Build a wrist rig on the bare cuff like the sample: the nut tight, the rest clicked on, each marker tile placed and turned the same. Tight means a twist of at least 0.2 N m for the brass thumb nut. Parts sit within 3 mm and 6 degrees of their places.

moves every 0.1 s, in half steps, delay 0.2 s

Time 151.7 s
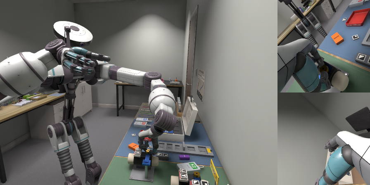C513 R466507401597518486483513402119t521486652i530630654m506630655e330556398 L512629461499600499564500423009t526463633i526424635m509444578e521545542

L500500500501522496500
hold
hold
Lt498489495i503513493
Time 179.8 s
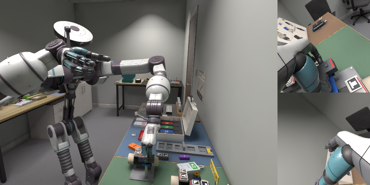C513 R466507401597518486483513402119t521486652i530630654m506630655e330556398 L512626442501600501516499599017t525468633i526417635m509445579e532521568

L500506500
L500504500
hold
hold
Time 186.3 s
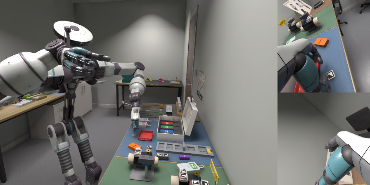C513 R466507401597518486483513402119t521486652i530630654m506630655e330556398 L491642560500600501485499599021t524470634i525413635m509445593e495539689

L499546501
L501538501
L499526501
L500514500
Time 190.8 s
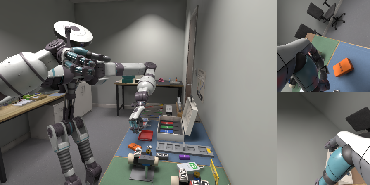C513 R466507401597518486483513402119t521486652i530630654m506630655e331556398 L501626514528592472560506580009t524464634i526424636m509444579e525534651

L511484419503538487500
L513486418503538487500
L512486420505538486500t501492497i502509496e523482395
L511486419506538487500
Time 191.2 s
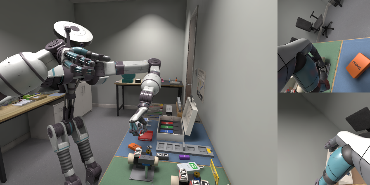C513 R466507401597519486483513402119t521486652i530630654m506630655e331556398 L504623497528590467580497560009t524464634i526424636m509444579e533526629

L509484417509536490500
L508488416515534495500
L507488413520532499500e506502372
L509488412524532503500e500502361
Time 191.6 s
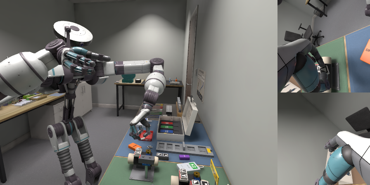C513 R466507401597519486483513402119t521486652i530630654m506630655e330556398 L505620480525591467592488537009t524464634i527424636m509444579e536526607

L507490410527530505500e492506355
L504494410530528508500e482514348
L503494409530524508500e471514346
L502494411530524511500e458518342
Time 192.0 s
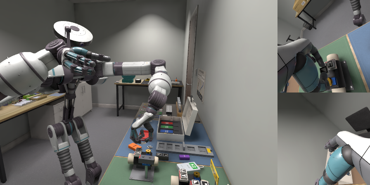C513 R466507401597519486483513402119t521486652i530630654m506630655e331556398 L506619462515597480598487513009t524464634i527424636m509444579e535528577

L498504418530524511500e446526343
L498508426530522511500e437530351
L498512448525518508500e443528383
L498518472519512506500
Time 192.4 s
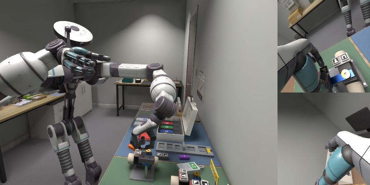C513 R466507401597518485483513402119t521486652i530630654m506630655e331556398 L505618446504600499600496493009t524464634i527424636m509444579e524533546

L502512491510506501500
L503504500
hold
hold
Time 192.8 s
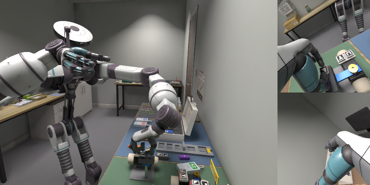C513 R466507401597518486483513402119t521486652i530630654m506630655e330556398 L505620442501600507599500487009t524464634i527424636m509444579e518537535

hold
hold
hold
L503502500
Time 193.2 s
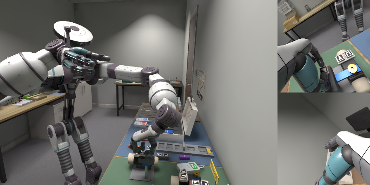C513 R466507401597518486483513402119t521486652i530630654m506630655e330556398 L505620442501600507599500487009t524464634i527424636m509444579e518537535

hold
hold
hold
L499502499503498500500
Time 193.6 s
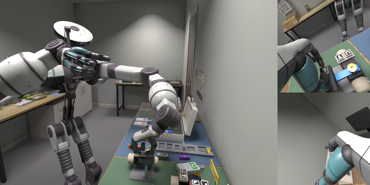C513 R466507401597518486483513402119t521486652i530630654m506630655e330556398 L505620442501600507599500487009t524464634i527424636m509444579e518537535

L499506499504496501500
L500508500
L501510501500498500500
L500508500
L499508501
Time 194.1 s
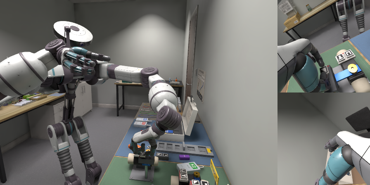C513 R466507401597518486483513402119t521486652i530630654m506630655e330556398 L505621442501600509599500489009t524464634i527424636m509444579e518538535

hold
hold
L500504500t502490496i501509495
L500506500t503486495i502513493
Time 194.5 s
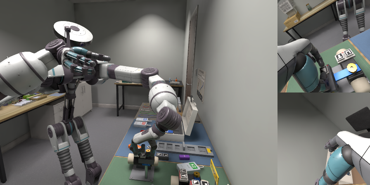C513 R466507401597518486483513402119t521486652i530630654m506630655e330556398 L505622442501600509599500490009t524464634i527425636m509444579e518538535

L500510500t503486494
L500516500
L500520500i502513493
L500524500
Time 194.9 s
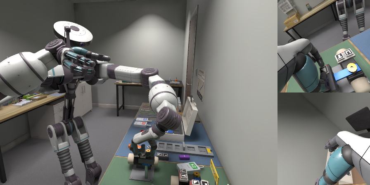C513 R466507401597518486483513402119t521486652i530630654m506630655e330556398 L505623442501600509599500490010t524465634i527425636m509444579e518539535

Lt501485494
hold
L500512500
L499504499e500496500
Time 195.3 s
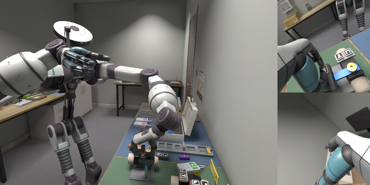C513 R466507402597518486483513402119t521486652i530630654m506630655e330556398 L505623442501600508599500489010t524465633i526424635m509444579e518539535

L499498499e499492499
L499494499e499492499
L499494499
hold
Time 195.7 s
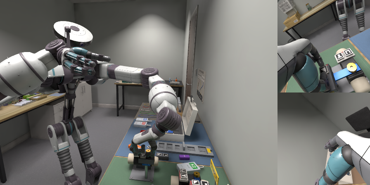C513 R466507401597518486483513402119t521486652i530630654m506630655e330556398 L505623442501600509599500489010t524465634i526424636m509444579e518538535

hold
Lt500492497i501507497
Lt500500499i500500499
Lt500501500i500499500
Lt500501500
Lt500502500i500498500
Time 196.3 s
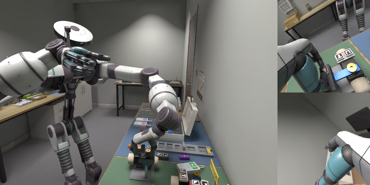C513 R466507401597518486483513402119t521486652i530630654m506630655e330556398 L505622442501600509599500490010t524465634i526424636m509444579e518538535

Li500498500
Lt500505500i499494500m500500501
Lt500505500i499492500m500501507
Lt500502499i499494499m500500507
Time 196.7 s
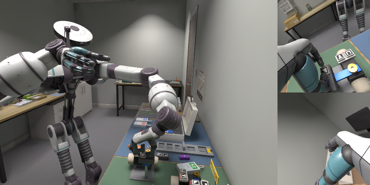C513 R466507401597518486483513402119t521486652i530630654m506630655e330556398 L505622442501600509599500490013t524467634i526422636m509444579e518538535

Lt500499499m500500507
L500496500m500500507
L500490500m500501506
L500484500
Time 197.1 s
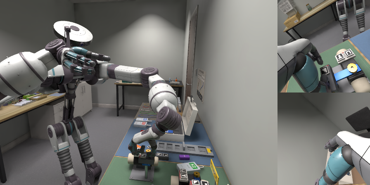C513 R466507401597518486483513402119t521486652i530630654m506630655e330556398 L505622442501600509599500490019t524470633i525415635m509445587e518538535

L500480500m500500502
L500482500500476497500t500502500i500498500
L500488500500432494500e541474568
L503494503499400492500t500501500e553458600
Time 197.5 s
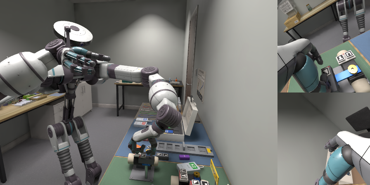C513 R466507401597518486483513402119t521486652i530630654m506630655e330556398 L505619442501600509600500491019t524469633i525415635m509446592e519536537

L502494504498390493500e549444605
L499494504497396495500
L497496500495406493500e520420565
L496496499495414493500
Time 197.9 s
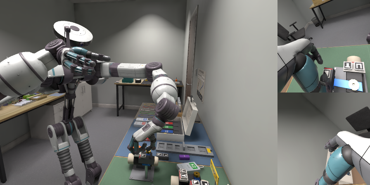C513 R466507401597518486484513402119t521486652i530630654m506630655e330556398 L506617442501599511578492562021t524471633i525413635m509446593e528525555

L494496498497424495500e482382505
L496500499498436496500
L497500500498444496500
L497500500498446496500
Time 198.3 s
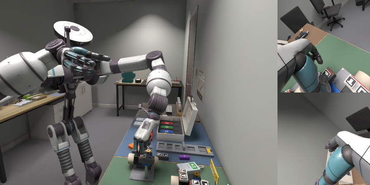C513 R466507401597518486483513402119t521486652i530630654m506630655e330556398 L505617442501599510538491592021t524471633i525413635m509446593e525503557

L500498503500452494500e400368414
L501498501500464494500e425414439
L500498503500474494500e463460473
L500504503500478497500e487486491
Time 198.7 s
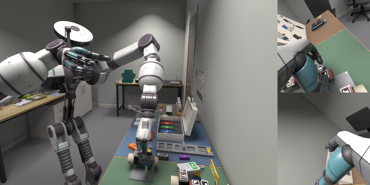C513 R466507401597518486483513402119t521486652i530630654m506630655e330555398 L505616442500600509503491600021t524471633i525413635m509446593e510480544

L504500501500478497500e484484488
L503494497500478497500
L497502500501480499500
L496500499500480497500e521520516
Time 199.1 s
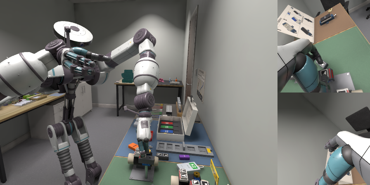C513 R467507401597518486483513402119t521486652i530630654m506630655e330556398 L506616442501600509486491599021t524471633i525413635m509446593e507477542

L501498499500478497500e530528524
L503498500500478497500
L503502503500478497500e525530517
L500496506494482495500e538536539
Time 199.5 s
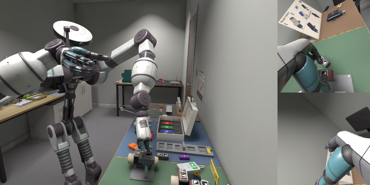C513 R466507401597518486483513402119t521486652i530630654m506630655e330556398 L505616442501600509471492595021t524471633i525413635m509446593e511482545

L498498517487484494500e556560560
L501498533480484490500e574584592
L506504551474480487500e579614607
L509506559469478486500e568614608
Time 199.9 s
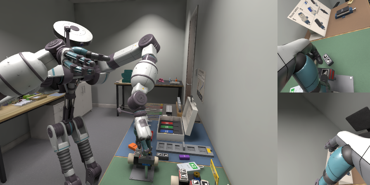C513 R466507401597518486483513402119t521486652i530630654m506630655e330556398 L505616444503600503459498591021t524471633i525413635m509446593e522493557

L508508560467476486500e548598593
L504512559468476488500e533586574
L502512558470474489500e524578564
L504518559473472492500e517578553
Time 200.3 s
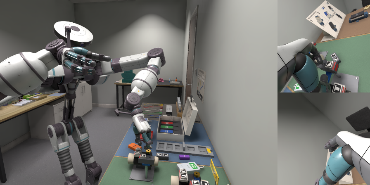C513 R467507401597519486483513402119t521486652i530630654m506630655e330556398 L507617455513598483446522581021t524471633i525413635m509446593e533513576

L506518559473472492500e513574546
L506520559474470496500e508570536
L505520558477468499500e505564528
L505520555482464503500
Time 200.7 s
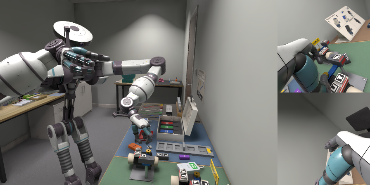C513 R466507401597518486483513402119t521486652i530630654m506630655e330556398 L509619466524591467433540563021t524471633i525413635m509446593e536528587

L506520553486464507500
L506520553489462512500e500548516
L506520553492462512500e498540511
L507520552494462513500e496538510
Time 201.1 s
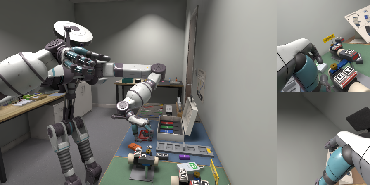C513 R466507401597518486483513402119t521486652i530630654m506630655e330556398 L510622477529588462419544538021t524471633i525413635m509446593e536540592

L507520552494462513500e497538513
L507522552494462513500e497540513
L507522552495462512500e497538513
L507522552497462513500e495536514
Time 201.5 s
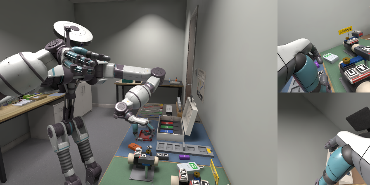C513 R466507401597518486483513402119t521486652i530630654m506630655e330556398 L512625488531588464408537512021t524471633i525413635m509446593e535547596

L506524551498462514500e494536516
L507524549500462516500e494534516
L507524549501462517500e494530519
L509526548504464520500e496526520
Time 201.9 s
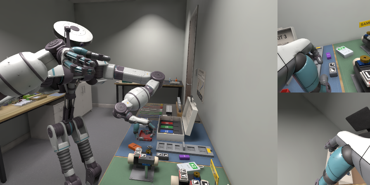C513 R466507401597518486483513402119t521486652i530630654m506630655e330556398 L514629499531590468405528485021t524471633i525413635m509446593e534555600

L510524546506464521500e494522522
L509526548507466522500e496514520
L510526546506466521500e498504517
L510530541506466521500e498506514
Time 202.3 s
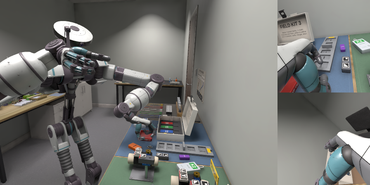C513 R466507401597518486483513402119t521486652i530630654m506630655e330556398 L515634509525594477409515461021t524471633i525413635m509446593e533559605

L509528535507466522500
L507522522505472518500
L502518513504478514500
L502510504503488508500
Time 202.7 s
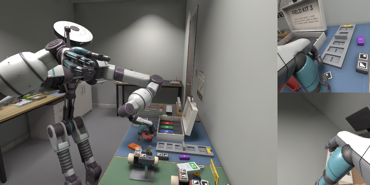C513 R466507401597518486483513402119t521486652i530630654m506630655e330556398 L517640518516598485420504441021t524471633i525413635m509446593e532562608

hold
hold
L500500500500500500500
hold
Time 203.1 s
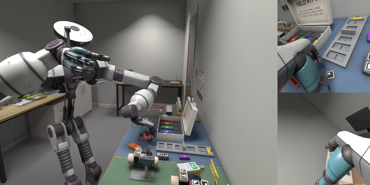C513 R466507401597518486483513402119t521486652i530630654m506630655e330556398 L517642519512599488424501435021t524471633i525413635m509446593e532563608

hold
hold
L499500501
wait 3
L503516497
L504534496
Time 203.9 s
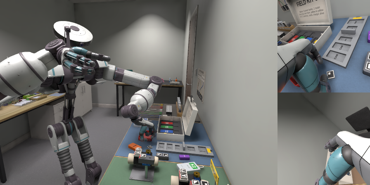C513 R466507401597518486483513402119t521486652i530630654m506630655e330556398 L517642519512599488424501435021t524471633i525413635m509446593e532563608

L507546495e497518492
L508546494499500499500e497514492
L505538494
L503524497
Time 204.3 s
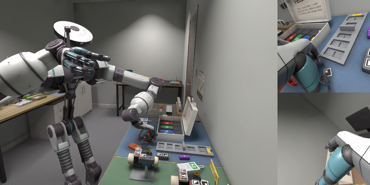C513 R466507401597519486483513402119t521486652i530630654m506630655e330556398 L518650518512599488424501435021t524471633i525413635m509446593e531566607

L501514499
L500508500
hold
L500502500
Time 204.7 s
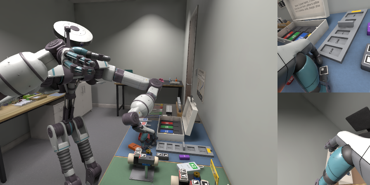C513 R466507401597518486483513402119t521486652i530630654m506630655e330556398 L519654517512598487424501435021t524471633i525413635m509446593e531568606

Lt500498500i500502500
Lt500495500i500505500
hold
Li500505500
Li500505500
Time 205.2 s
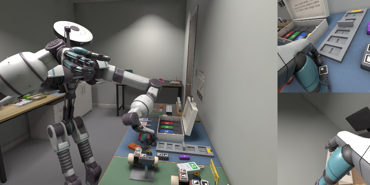C513 R466507401597518486483513402119t521486652i530630654m506630655e330556398 L519654517512598487424501435016t524468633i525416635m509446593e531568606

Lt500499500i501505500
Lt500498500i501505500
Lt500497500i500505500
Lt500501500i500501500
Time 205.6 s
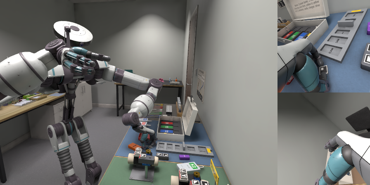C513 R466507401597518486483513402119t521486652i530630654m506630655e330556398 L519654517512598487424501435011t524465633i526422635m509446593e531568606

Lt500498499i500503498m500500499
Lt501495498i501505497m500501496
Lt501493498i501506497
Lm500500496
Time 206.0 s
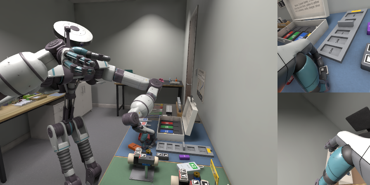C513 R466507401597518486483513402119t521486652i530630654m506630655e330556398 L519654517512598487424501435010t524465633i526424635m509446592e531568606

L500494500t500492497i502508497m500500496
L500488500m500500496
L499480501i501508497m500500496
L496474504
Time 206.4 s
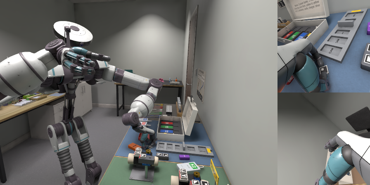C513 R466507401597518486483513402119t521486652i530630654m506630655e330556398 L519653517512598487424501435009t525464633i527424636m509446586e531568606

L495464506m500500496e506482505
L495462506e506478505
L497474503
Lm500499498
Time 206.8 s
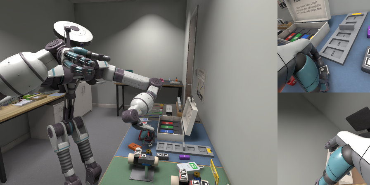C513 R466507401597518486483513402119t521486652i530630654m506630655e330556398 L518647518512598487424501435009t525464633i526424636m509446582e532565608

hold
hold
L499492499499504499500
L499482499498510496500
